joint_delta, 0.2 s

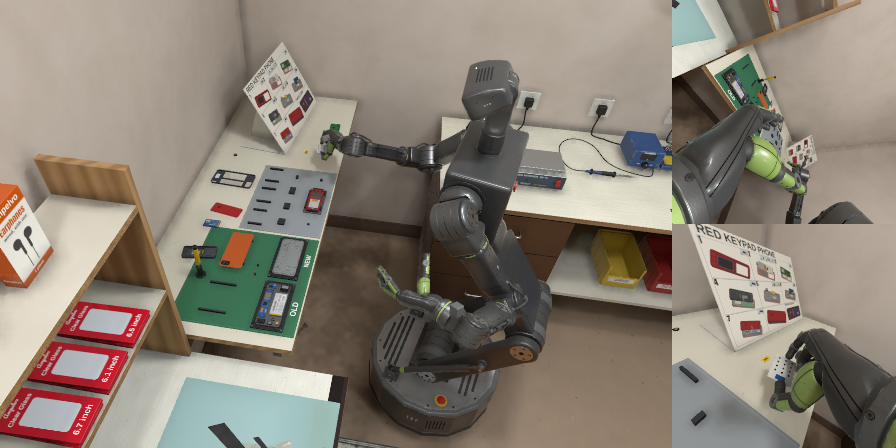R joints 36 19 -37 93 -21 -85 95, 627 -230 72, 56 -1 -83, 46 -82 33, 23, tips 17 21 107, 17 72 108, 6 45 62, -10 42 56, -22 42 51. L joints -37 -8 97 135 137 -88 57, 118 347 266, 57 -77 28, -81 -49 32, 96, tips 15 12 123, 21 -106 124, 4 -106 125, -13 -107 122, -28 -104 102. Torso joints 415. Base. Camera -53 1158 1193, 29 -65 -70, -91 -42 2

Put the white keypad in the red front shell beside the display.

R501487503490482491523485t500506499i501494498m500499501r500500501l500500500 Lt500500500i500500500m500500500
